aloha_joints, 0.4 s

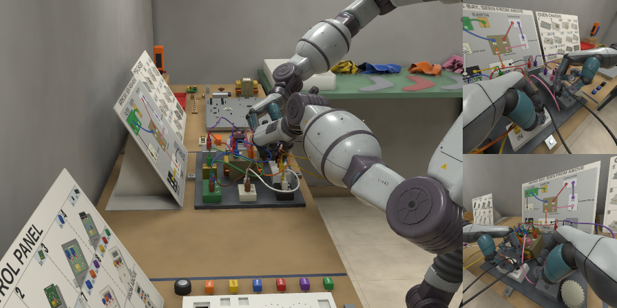R joints 39 84 -69 106 153 -23 -39, 476 -366 80, -14 69 -71, 98 20 -1, 0, tips 21 44 153, 25 71 154, 9 55 79. L joints 40 15 -67 108 24 -61 67, 465 -273 64, -24 -50 -83, -94 34 7, 0, tips 20 -44 152, 25 -70 154, 9 -56 79. Torso joints 560. Base. Camera 658 1147 582, -4 -94 -34, -100 5 0
[0.707, 0.262, -1.169, 1.886, 0.424, -1.068, 1.178, 0.00, 0.020, -0.044, 0.152, 0.025, -0.070, 0.154, 0.009, -0.056, 0.079, 0.684, 1.466, -1.206, 1.849, 2.670, -0.398, -0.673, 0.00, 0.021, 0.044, 0.153, 0.025, 0.071, 0.154, 0.009, 0.055, 0.079, 0.560, 0.000, 0.000, 0.000]

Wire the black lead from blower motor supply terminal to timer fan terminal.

[0.706, 0.261, -1.169, 1.884, 0.424, -1.067, 1.177, 0.00, 0.023, -0.059, 0.148, 0.026, -0.055, 0.149, 0.009, -0.056, 0.079, 0.666, 1.481, -1.193, 1.853, 2.700, -0.403, -0.703, 0.00, 0.023, 0.060, 0.148, 0.027, 0.056, 0.149, 0.009, 0.055, 0.079, 0.560, 0.000, 0.000, 0.000]
